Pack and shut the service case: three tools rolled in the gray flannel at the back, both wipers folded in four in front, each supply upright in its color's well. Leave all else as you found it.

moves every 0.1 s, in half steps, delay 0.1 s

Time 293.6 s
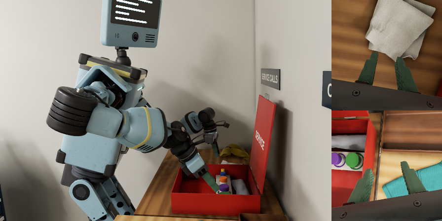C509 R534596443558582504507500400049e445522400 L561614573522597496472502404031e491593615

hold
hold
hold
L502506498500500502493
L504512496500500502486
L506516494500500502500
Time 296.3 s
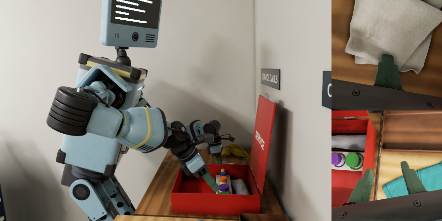C509 R534596443557582504507500400049e445522400 L564630565517599497472501404000e492593609

L503500490
L500500496
hold
hold
L496486500
L492474498500500500510
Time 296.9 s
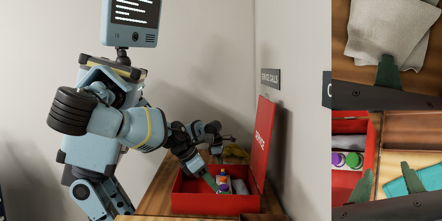C509 R535596443557582504507500400049e445522400 L565630563517599496472501404000e492592607

L488474497500498500509
L482482499500494502516
L480490499500494502500
L480492499500494502514
L480492499500494504500
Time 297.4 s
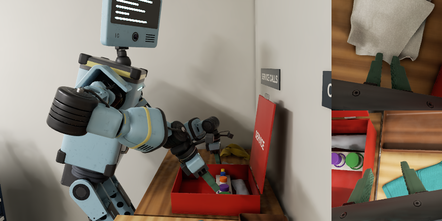C509 R535596443557582504507500400049e445522400 L561625562516599497475501403016e491593607

L478492499500494504506
L480494499500494502500
L484496499500494502500
L492496500
hold
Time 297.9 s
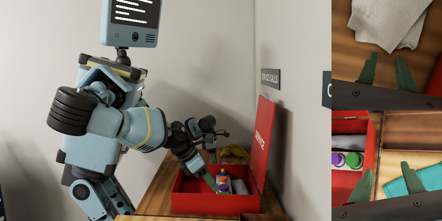C509 R534596443557582504507500400049e445522400 L556623562514599497481500402031e489594607

hold
hold
L502512500
L504524498
L504530498
L506528496
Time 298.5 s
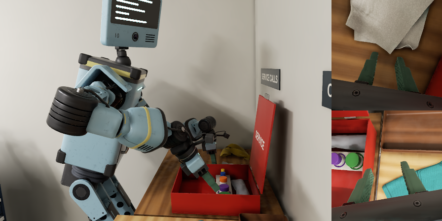C509 R534596443557582504507500400049e445522400 L556626562514599498481500402031e488595606

L502518498
L500506500
hold
hold
hold
L500500500500500500492
